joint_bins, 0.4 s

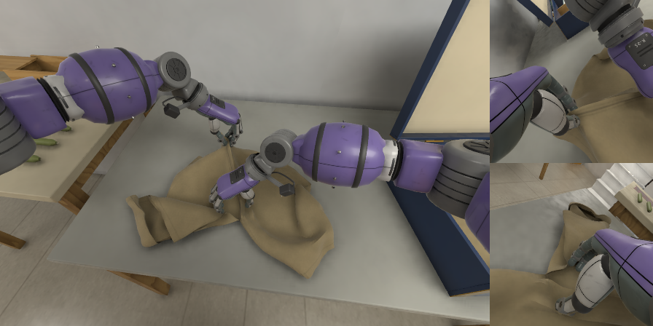R joints 96 29 -93 94 93 -47 -43, 436 28 23, 0 0 -100, -15 99 0, 56, tips 15 11 124, 21 83 125, 4 82 125, -13 82 122. L joints 110 30 -92 72 112 -55 -50, 582 51 122, 0 0 -100, -15 99 0, 0, tips 16 -42 123, 22 -57 125, 4 -56 125, -13 -51 122. Torso joints 402. Base. Head 0 50. Camera 173 0 517, 64 0 -77, 0 -100 0

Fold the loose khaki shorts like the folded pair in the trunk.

128 129 128 128 129 127 127 144 128 128 128 128 127 128 128 128 128 128 128 128 128 128 128 128 128 128 128 0 128 128 128 128 128 128 128 128 128 128 128 128 128 128 128 128 128 128
